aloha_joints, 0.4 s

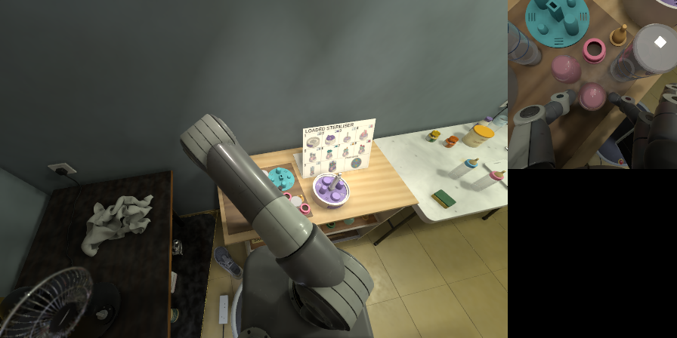R joints -47 65 -20 130 30 -24 150, 443 52 72, 34 -29 -90, -61 -79 2, 57, tips 0 -41 176, 30 122 159, 0 39 178, -30 124 157. Torso joints 956. Camera 12 158 1035, 57 1 -82, 1 -100 0
[-0.822, 1.132, -0.342, 2.275, 0.522, -0.417, 2.610, 0.38, 0.000, -0.041, 0.176, 0.030, 0.122, 0.159, 0.000, 0.039, 0.178, -0.030, 0.124, 0.157, 0.956]

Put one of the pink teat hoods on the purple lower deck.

[-0.819, 1.133, -0.340, 2.275, 0.521, -0.419, 2.611, 0.23, 0.000, -0.029, 0.176, 0.030, 0.124, 0.157, 0.000, 0.027, 0.178, -0.030, 0.124, 0.158, 0.956]
